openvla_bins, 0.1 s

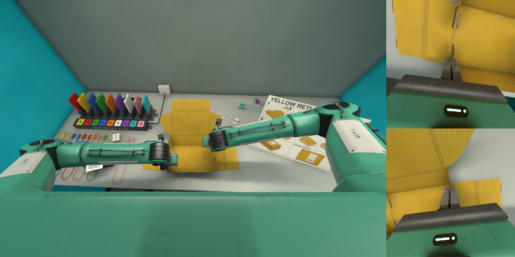R 101 81 754, 0 17 99, 100 -1 0, 2. L -124 179 703, 0 42 91, 100 -1 0, 2. Base. Head 0 55. Camera 733, 0 -57 -82

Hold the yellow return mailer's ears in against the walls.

128 132 127 142 128 129 0 128 127 130 114 129 128 0 128 128 128 128 128
